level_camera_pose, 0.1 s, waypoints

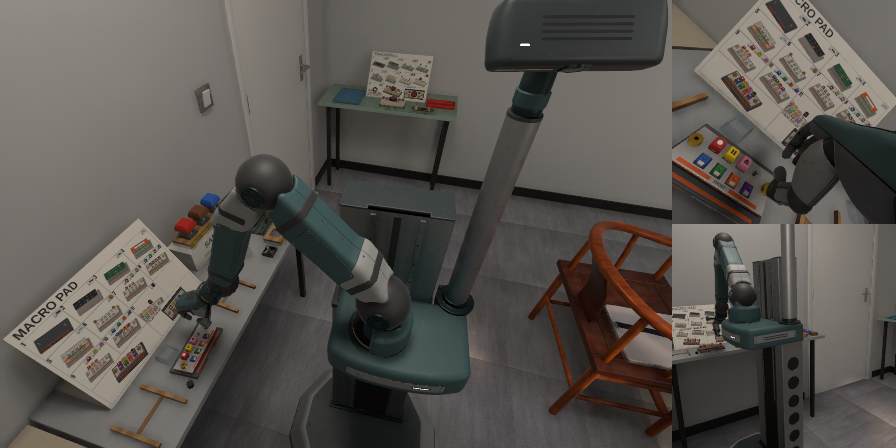R -397 864 571, -6 100 1, -96 -6 29, 7, tips 18 31 106, 18 63 108, 6 44 74. Base. Camera 1691, 0 65 76, 100 -1 0
R401716393494600501404494529007t500500500i500500500m500500500 B500500500

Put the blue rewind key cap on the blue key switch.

R401716393495600502404494529008 B449500500
